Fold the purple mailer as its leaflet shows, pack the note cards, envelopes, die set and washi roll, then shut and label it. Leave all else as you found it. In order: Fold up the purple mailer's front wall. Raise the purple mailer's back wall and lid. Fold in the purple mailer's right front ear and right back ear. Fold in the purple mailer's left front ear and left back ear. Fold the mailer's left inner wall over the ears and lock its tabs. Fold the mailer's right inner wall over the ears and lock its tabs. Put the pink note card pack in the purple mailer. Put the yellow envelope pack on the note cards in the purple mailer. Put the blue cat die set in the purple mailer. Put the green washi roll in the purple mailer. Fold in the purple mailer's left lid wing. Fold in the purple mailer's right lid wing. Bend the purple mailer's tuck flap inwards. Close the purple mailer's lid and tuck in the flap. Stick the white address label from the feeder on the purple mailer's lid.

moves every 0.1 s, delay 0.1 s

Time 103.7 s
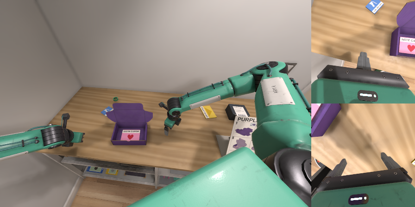C545 R532661361503599510564490576110e609562342 L392654336489586549599514499000e348558248 E477545

R555500519499515501500e539497472
R555499520499515501500
R555500520498515501500
R553500522498514501500
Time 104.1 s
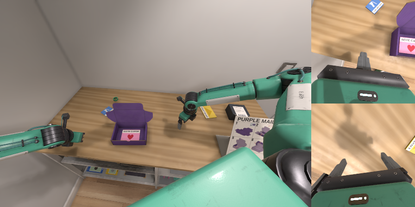C545 R553662369503600507578493562110e625562330 L392654336489586549599514499000e348558248 E477545

R551502524499514501500
R550503526499514501500
R548503528499514501500e508500491
R547504530499513500500e502498498
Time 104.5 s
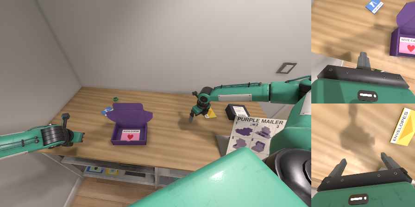C545 R574663380502600504589496545110e632562322 L392654336488587549599514499000e348558248 E477545

R544506533499513500500
R542507536499513501500
R541508538499512501500
R539509539500512501500
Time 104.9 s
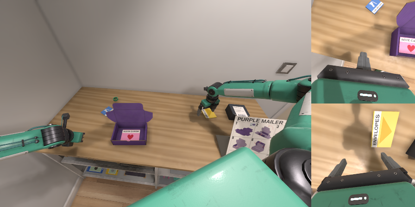C545 R592667396501600501596499528110e630563324 L392654336488587549599514499000e348558248 E477545

R537509538500511500500
R534508535499510500500e477510522
R525506526500508500500e479507520
R515503516500505500500e485508513
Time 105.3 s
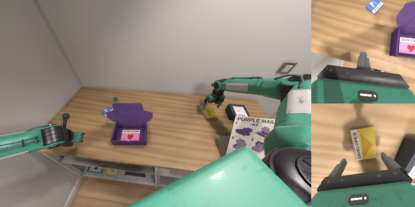C545 R607671411500600500599500513110e622567331 L392654336488587549599514499000e348558248 E477545

R506500507e491505507
R502499501
hold
hold
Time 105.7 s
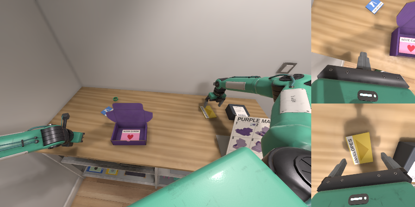C545 R608671413500600500599500512110e621568333 L392654336488586549599514499000e348558248 E477545

hold
hold
R499498498
R498498498
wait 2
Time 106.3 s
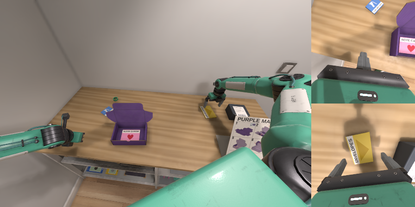C545 R607671413500600500599500512110e621568333 L392654336488587549599514499000e348558248 E477545

hold
R499502499
R498508499
R495517499
R494523500501499500500
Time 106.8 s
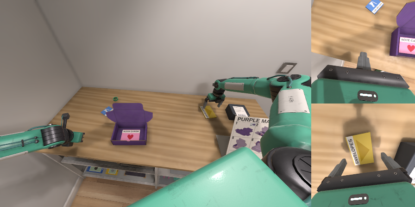C545 R606676413500600500599500512110e619570334 L392654336488587549599514499000e348558248 E477545

R495525499
R496522499
R498517499
R499513499
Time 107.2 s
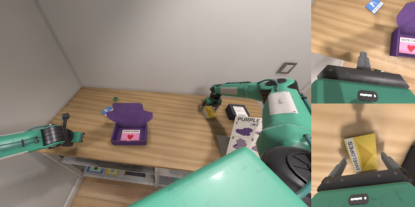C545 R605685413500600500599500513110e615576336 L392654336488587549599514499000e348558248 E477545

R500509498
R500505498
R499501499
hold
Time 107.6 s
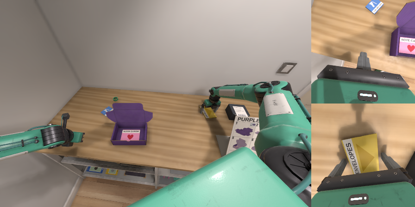C545 R605688413500600500599500513110e614578337 L392654336488587549599514499000e348558248 E477545

hold
R499498499500500500477
hold
hold
hold
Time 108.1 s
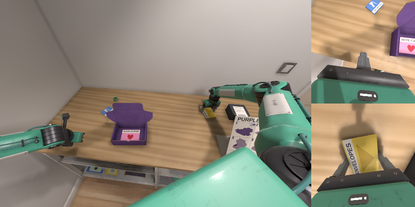C545 R605688413500600500599500513090e613578337 L392654336488587549599514499000e348558248 E477545

hold
R500498498500500499495
hold
R500499499500500500500
R500499499
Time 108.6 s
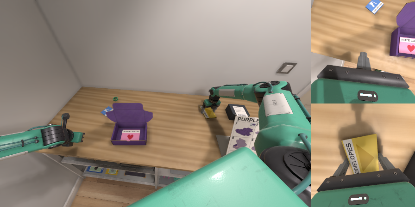C545 R605688413500600500599500513090e613578337 L392654336488587549599514499000e348558248 E477545

hold
hold
R500496498
R499492498
R499482499e503489499
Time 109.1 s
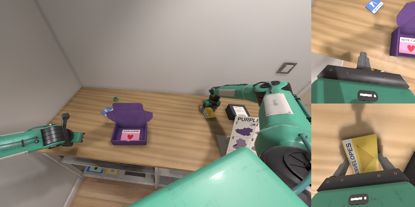C545 R605687413500600500599500513090e614578337 L392654336488587549599514499000e348558248 E477545

R497473497500499500500e507483498
R490469488500497500500
R481471478501494499500
R471475468501491499500
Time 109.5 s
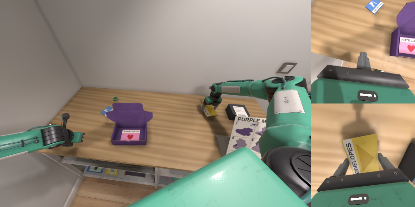C545 R601676409501600501599499517090e621569332 L392654336488587549599514499000e348558248 E477545

R464479461501489499500
R461482458501488499500e516487485
R459483458500488499500e511489489
R458484460500488500500e507493493
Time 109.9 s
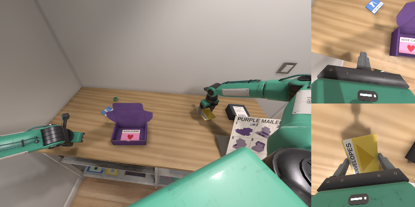C545 R586669392502600503594497533090e629563325 L392654336488586549599514499000e348558248 E477545

R456486462501487500500e503496497
R454488465501486499500
R453490467501486499500
R450492470501486499500
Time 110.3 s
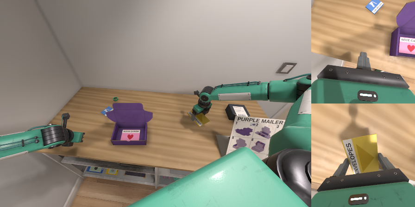C545 R567664378503600505586495551090e629562325 L392654336488587549599514499000e348558248 E477545

R448494472501486499500e478498523
R447496474501486499500
R446497477501485499500
R445499477501484499500
